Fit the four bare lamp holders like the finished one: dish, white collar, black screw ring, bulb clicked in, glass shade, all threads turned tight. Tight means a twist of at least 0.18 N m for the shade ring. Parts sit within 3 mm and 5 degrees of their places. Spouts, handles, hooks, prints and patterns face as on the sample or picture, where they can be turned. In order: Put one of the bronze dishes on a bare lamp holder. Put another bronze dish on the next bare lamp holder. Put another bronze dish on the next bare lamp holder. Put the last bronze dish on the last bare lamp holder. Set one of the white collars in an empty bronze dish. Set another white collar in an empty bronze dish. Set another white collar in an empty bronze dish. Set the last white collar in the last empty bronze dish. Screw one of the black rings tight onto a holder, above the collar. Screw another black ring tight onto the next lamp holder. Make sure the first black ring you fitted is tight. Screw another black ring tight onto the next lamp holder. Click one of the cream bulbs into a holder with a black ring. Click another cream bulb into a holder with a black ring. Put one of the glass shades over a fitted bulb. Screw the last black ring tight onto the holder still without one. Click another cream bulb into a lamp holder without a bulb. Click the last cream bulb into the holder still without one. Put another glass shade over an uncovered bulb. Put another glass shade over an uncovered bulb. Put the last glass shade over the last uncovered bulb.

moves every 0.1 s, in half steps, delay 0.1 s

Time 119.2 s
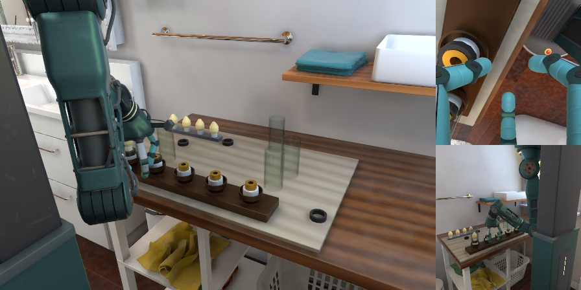C526 R444609449501600500443501418051t500469651i531518652m469518652e448584378

R490502549t500496501
R514500545t500495502
R533500536t500493502
R545500519t500492502
R553502500t500492501
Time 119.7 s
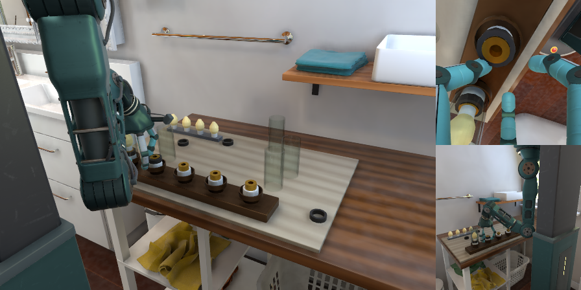C526 R444609460500600500444500417053t500467652i531518652m469518652e446585388

R547502479t500496500
R536502467t500499500i498499500m502499500
R523500474t500505499i496498499m504498499
R514500492500498500500t500511497i490494497m510494497
R503500513500484500500t500516496i484491494m516491494
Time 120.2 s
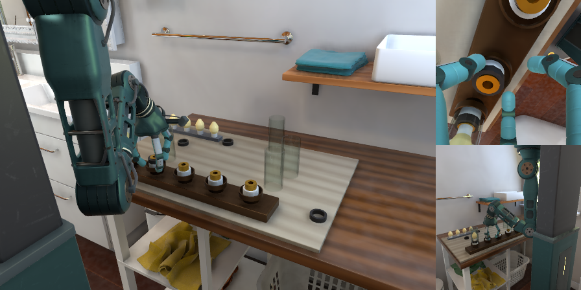C526 R454609455500600500444500417053t500462653i529517652m471516652e446584384

R494500528500468500500t500516495i483490493m517490493
R489498531500460500500t500512497i490494496m510494496
R483496533503462500500t500498501i508505505m495503503
R480496533504472502500t500503500i505503504m503498500
R481498530504486502500t500510497i497498500m510494497
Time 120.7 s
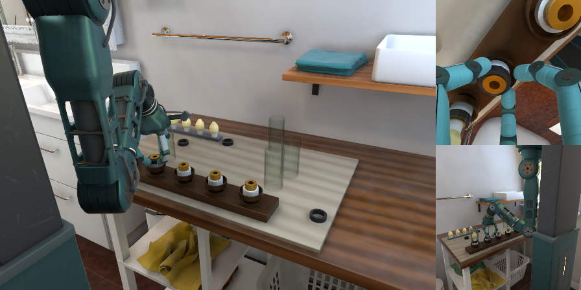C526 R454609458501600499468500405036t500467652i517510649m477513651e446584386

Rt500514495i487492493m517490492
Rt500510496i482490491m515492493
R502502503t500508497i480489490m513493494
R501502504501504502500m513493494
R501502504500532500500t500509497i483490492m514494494
